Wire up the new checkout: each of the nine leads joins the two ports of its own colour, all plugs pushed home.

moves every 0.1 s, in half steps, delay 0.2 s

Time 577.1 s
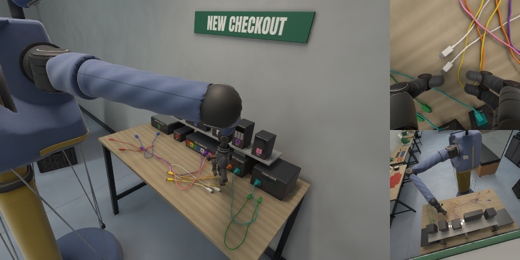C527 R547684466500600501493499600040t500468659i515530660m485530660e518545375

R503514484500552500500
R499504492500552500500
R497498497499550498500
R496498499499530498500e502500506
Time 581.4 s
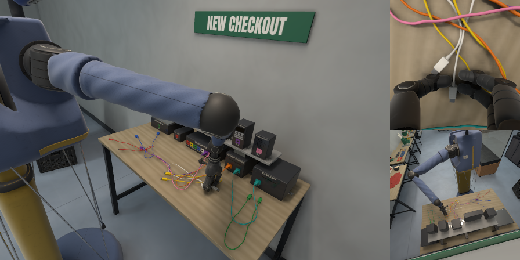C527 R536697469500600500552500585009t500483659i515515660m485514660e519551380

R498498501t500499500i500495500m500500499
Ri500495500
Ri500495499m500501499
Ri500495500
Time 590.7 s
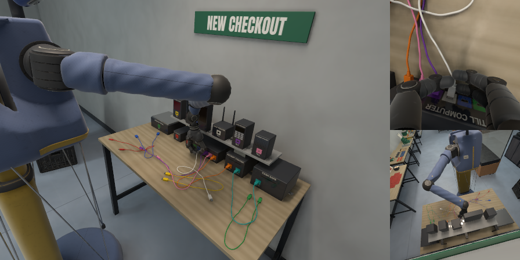C527 R517689539516599496421515559000t500487658i515503659m485512660e525553450

R515494518t500519487i500485491m500482490
R516494518
Rm500481489
Ri500485490
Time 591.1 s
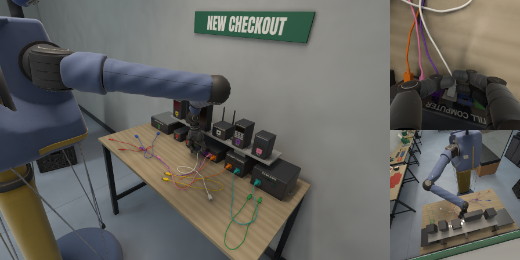C527 R518689540516599496421515559000t500488658i515503659m485512660e525554450

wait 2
R506492513t500516489i500489492m500484491
R503492509t500503496i500504498m500497496
R498492507t500487501i500521501m500513499
R495492504t500480501i500521501m500516500
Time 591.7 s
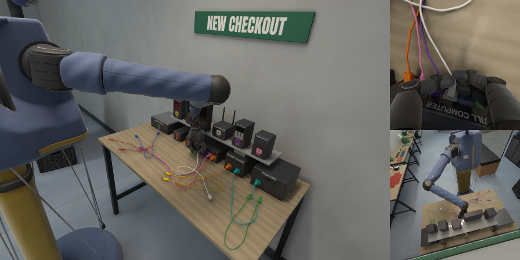C527 R518689540516599496421515559000t500488658i515503659m485512660e525554450

R492490503t500478501i500525502m500519501
R494488500t500481501i500514501m500510501
R492482496t500487501i500507500
R491472491501502502500t500491501
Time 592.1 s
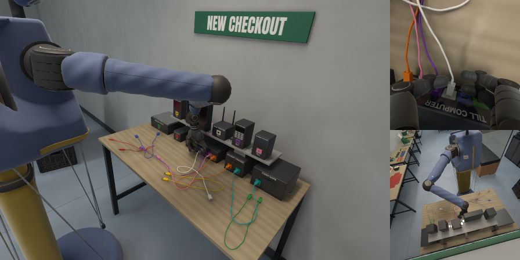C527 R517688541516599497421515559035t500470658i515526660m485529660e525553450

R480460479502512506500t500502500
R472454467504522511500t500506500e508484453
R472452448506526513500t500507500e509478427
R480452429506526513500
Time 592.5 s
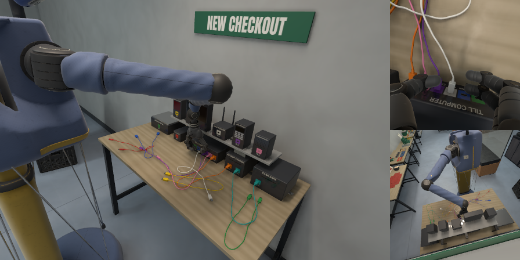C527 R515682537513599497424512564046t500462659i515530660m485531660e526550443

R499464408505528515500t500502500
R518482395503530516500
R528494387501540510500
R531496391499550504500e487500386
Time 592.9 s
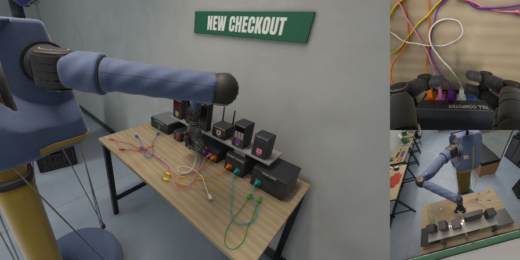C527 R513674521503600500438502579040t500467659i515530660m485531660e527547419

R531496391499554503500e483498392
R530496393500554500500e478494391
R531498391500554500500
R531498391500554500500
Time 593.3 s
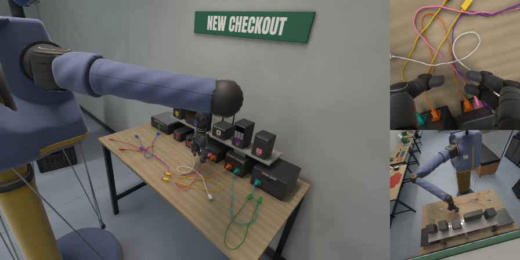C527 R520673497499600500471500596040t500468659i515530660m485531660e524546394

R531500391498556501500
R531502391498556501500
R530510393499554498500
R528518396499554498500e463492422
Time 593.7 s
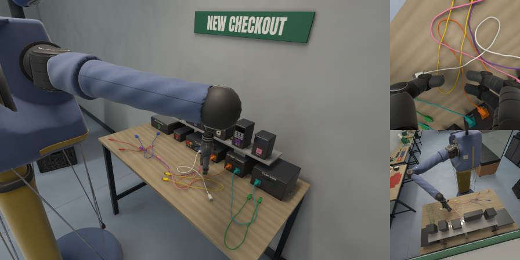C527 R527674473499600500512500599040t500468659i515530660m485531660e517546372

R521532411500554500500
R515542432500554500500
R508544449498554501500
R506536462499556498500
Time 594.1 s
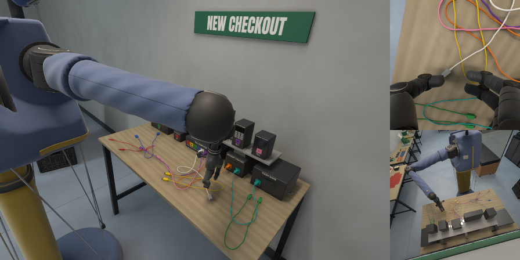C527 R533680453499600500551500586040t500468659i515530660m485531660e510546358

R503524476499556498500
R499514485500554500500
R497506492500554500500
R497502497499550498500
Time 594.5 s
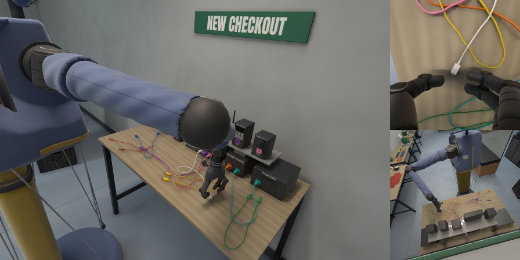C527 R535687445499600500582501557040t500468659i515530660m485531660e508547355

R497498499499532498500
R498496501
hold
hold
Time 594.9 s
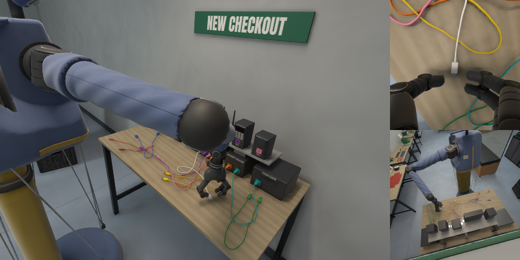C527 R535688444500600499595500531040t500468659i515530660m485531660e508548355

R490504520502500499500t500509500i500492500m500491500
R484512541502502499500t500502499i500498499m500498499
R483516550t500509496i500493497m500493497e523512543
R486516545500502500500t500502500i500495500m500495500e522506541
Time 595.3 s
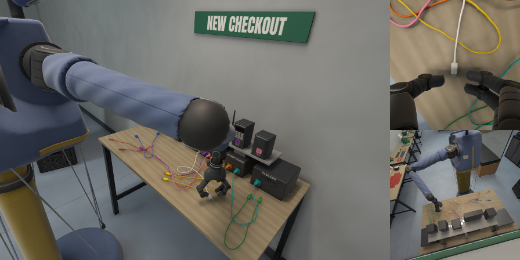C527 R534689448500600500595500531033t500471659i515527660m485527660e510549358

R489518529i500496501m500496501
R493520511t500501502i500497502m500497502
R496516499t500503501i500497501m500497501
R497512499t500504500m500497500
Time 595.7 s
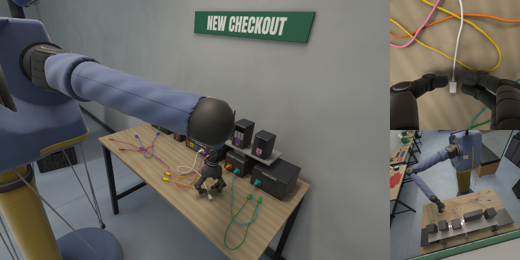C527 R532694455500600500596500529025t500475658i515522660m485522660e513550365

R498508501t500504498i500496499m500496498
R498504501t500510494i500491495m500490495
Rt500501499i500498499m500498499
Rt500498502i500502501m500503501
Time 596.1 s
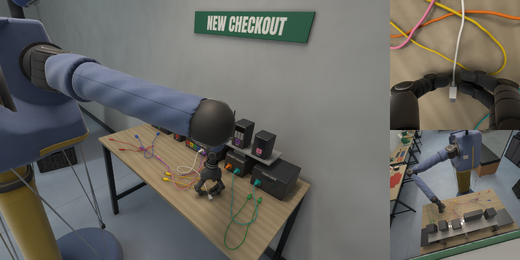C527 R532697455500600500596500529017t500479658i515519660m485518659e514551366

hold
Rt500498502
Rt500504501i500497501m500497501
R495498497t500505501i500496501
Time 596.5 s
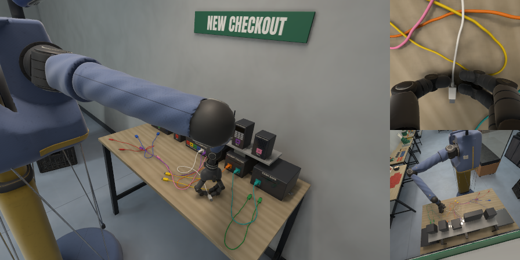C527 R532697455500600500596500529016t500479658i515518660m485519659e514551366

R496498495t500505500i500495500m500496500
Rt500504500i500495500m500495500
Rt500503500i500495500m500495500
Rt500503500i500495500m500499500
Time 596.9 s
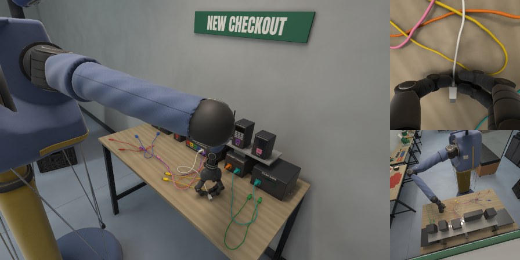C527 R532697455500600500596500529008t500484659i515514660m485516660e513551365

Rt500498500i500495500m500501500
Ri500495500
Ri500495500
R496498499i500495500
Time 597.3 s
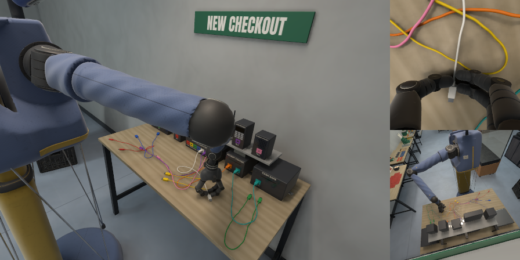C527 R532697455500600500596500529004t500485659i515509660m485515660e513551365

Rt500502500i500500499m500499500
Rt500504499i500499499m500497499
Rt500506498i500498498m500496498
Rm500496498
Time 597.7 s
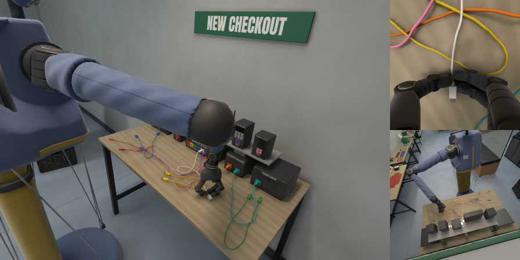C527 R532697455500600500596500529004t500484659i515506660m485515660e513551365

R498496501i500496498m500496498
R498492501i500497499m500496499
R498486501t500502499i500498499m500497499
R497478499m500498500
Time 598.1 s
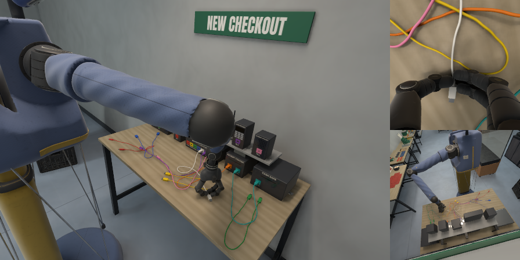C527 R532697455500600500596500529001t500486658i515506660m485514659e513551365

R497474499
R496472501
R498474501
R498482501
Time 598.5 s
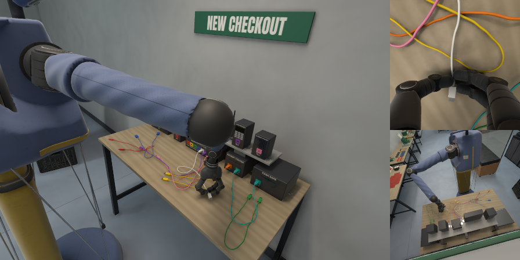C527 R532693454500600501596500529001t500486658i515506660m485514660e512550363

hold
hold
hold
R499474496500480500500
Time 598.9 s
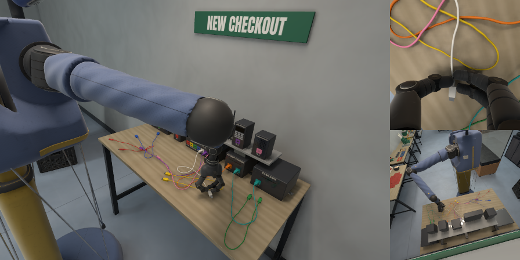C527 R532690455500600500596500529001t500486658i515506660m485514660e512549363

R502448493500462500500
R503424491500454500500m500497499
R505412490500454500500t500503499
R507400489500454500500i500498499
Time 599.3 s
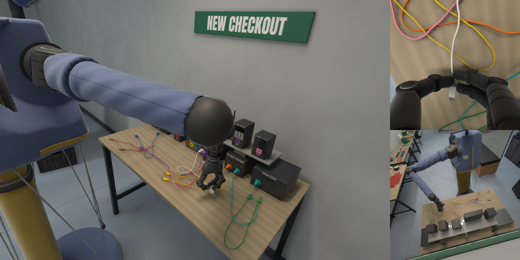C527 R532681453500600501587500550001t500486658i515506660m485514660e510547358

R506394494498456501500t500504498i500497499m500496499e488474477
R504392501498456501500t500505497i500497498m500496498
R503392514497454499500i500496498m500495498
R496400533497454499500t500505497
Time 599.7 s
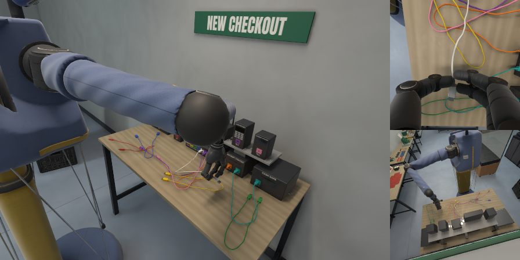C527 R534659452500600501565499576001t500486659i515505660m485513660e507541352

R491410554498454501500
R486428566498458501500
R484446571498462501500e531478555
R484458577498462501500e535470566
